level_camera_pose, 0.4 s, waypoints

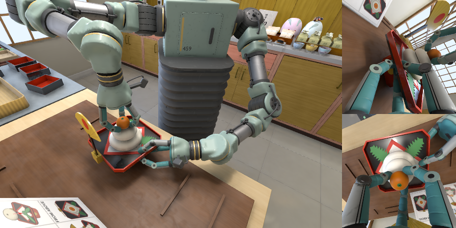R -134 359 382, 3 100 3, 13 2 -99, 34, tips 0 -25 145, 29 0 144, -7 19 142. L -69 438 338, -99 12 0, -12 -99 1, 1, tips 0 9 144, 8 -6 147, -1 -6 146. Base. Camera 515, 3 63 78, 100 -5 0
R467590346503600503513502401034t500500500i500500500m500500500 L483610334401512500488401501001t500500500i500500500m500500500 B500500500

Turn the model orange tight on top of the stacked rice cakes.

R467590345501600501516500401042t500493500i505504501m492503501 L483610334401513500487401501038t500474482i465522465m531523466
